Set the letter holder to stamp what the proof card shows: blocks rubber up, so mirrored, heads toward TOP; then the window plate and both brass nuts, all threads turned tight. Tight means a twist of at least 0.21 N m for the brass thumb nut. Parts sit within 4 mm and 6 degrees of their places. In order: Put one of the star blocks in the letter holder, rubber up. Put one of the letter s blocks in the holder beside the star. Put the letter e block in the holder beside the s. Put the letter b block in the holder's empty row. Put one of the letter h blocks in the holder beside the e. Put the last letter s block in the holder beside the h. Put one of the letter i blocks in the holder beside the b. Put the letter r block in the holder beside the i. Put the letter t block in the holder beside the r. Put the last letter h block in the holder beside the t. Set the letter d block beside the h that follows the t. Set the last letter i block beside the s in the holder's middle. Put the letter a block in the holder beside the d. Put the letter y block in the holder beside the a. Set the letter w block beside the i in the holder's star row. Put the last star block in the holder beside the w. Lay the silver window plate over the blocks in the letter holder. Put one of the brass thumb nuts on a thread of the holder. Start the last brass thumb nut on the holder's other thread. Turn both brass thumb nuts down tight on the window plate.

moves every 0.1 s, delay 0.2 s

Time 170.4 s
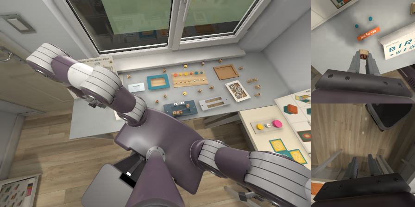C569 R613677205500600500450500586032e598552214 L400685317499600501589501454021e423563307

L558498540500542499500
L559500541500543498500
L559500540501543498500
L559500540501543498500
L559500539501543498500
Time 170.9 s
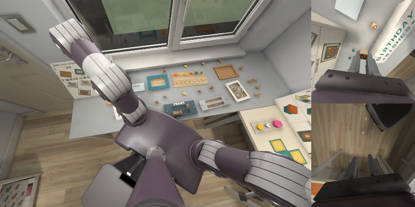C569 R613676205500600500450500586032e598552214 L424680334498600499545500411021e442556321

L561500536500545498500
L564500531500547498500
L567499522501549498500
L569499512501551498500
L569500500500552498500
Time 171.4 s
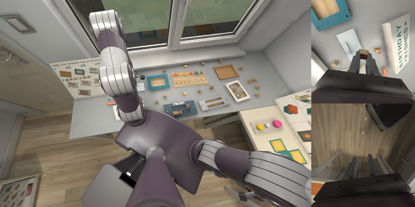C569 R613677205500600500450500586032e598552214 L459680356498600499458499409021e464557334

L568500489499552498500
L566500477499550498500
L563500468499548498500
L559500462499546499500
L556499458499544499500
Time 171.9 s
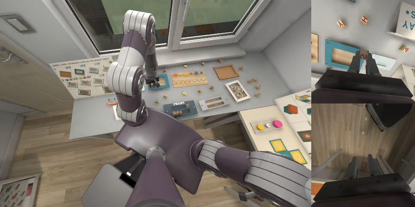C569 R613677205500600500450500586032e597552214 L495680354499600500402499480021e489557332

L556499456499543498500
L555501456498543498500
L554504457498542499500
L554509457498542499500
L552517458498541499500
